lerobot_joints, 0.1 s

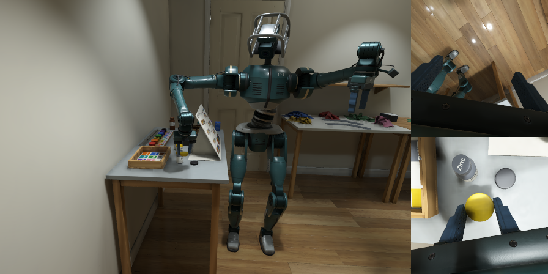R joints 89 69 -117 93 -89 83 6, 353 -444 874, -36 -10 -93, -29 96 1, 43. L joints 110 41 -94 76 102 -102 -100, 533 270 1161, 0 1 -100, 71 -71 0, 110. Torso joints 445. Base. Camera 1455 -254 1299, -95 -7 -29, -8 100 2
{"right_j1.pos": 88.7, "right_j2.pos": 69.3, "right_j3.pos": -116.8, "right_j4.pos": 92.5, "right_j5.pos": -88.7, "right_j6.pos": 83.4, "right_j7.pos": 6.1, "right_grip.pos": 39, "left_j1.pos": 109.8, "left_j2.pos": 41.4, "left_j3.pos": -94.4, "left_j4.pos": 75.5, "left_j5.pos": 101.9, "left_j6.pos": -102.2, "left_j7.pos": -100.4, "left_grip.pos": 100, "t1.pos": 445.0, "forward.pos": 0.0, "left.pos": 0.0, "turn_left.pos": 0.0}

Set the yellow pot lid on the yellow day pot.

{"right_j1.pos": 88.2, "right_j2.pos": 72.4, "right_j3.pos": -115.9, "right_j4.pos": 85.4, "right_j5.pos": -89.4, "right_j6.pos": 83.7, "right_j7.pos": -3.7, "right_grip.pos": 34, "left_j1.pos": 109.8, "left_j2.pos": 41.5, "left_j3.pos": -94.4, "left_j4.pos": 75.6, "left_j5.pos": 101.9, "left_j6.pos": -102.2, "left_j7.pos": -100.3, "left_grip.pos": 100, "t1.pos": 445.0, "forward.pos": 0.0, "left.pos": 0.1, "turn_left.pos": 0.0}
